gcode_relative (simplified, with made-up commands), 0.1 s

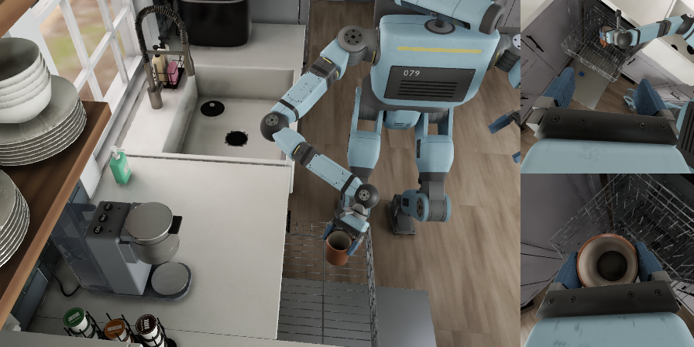R 715 -307 878, 62 -43 -65, -57 -82 0, 79. L 603 88 1242, 25 -76 -59, -92 -38 10, 94. Camera 1503 -443 2049, -67 -9 -74, -11 99 -2

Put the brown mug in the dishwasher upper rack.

T1 G91 G1 X0.8 Y3.5 Z-23.6 A0.0 B0.0 C1.1 S69.4
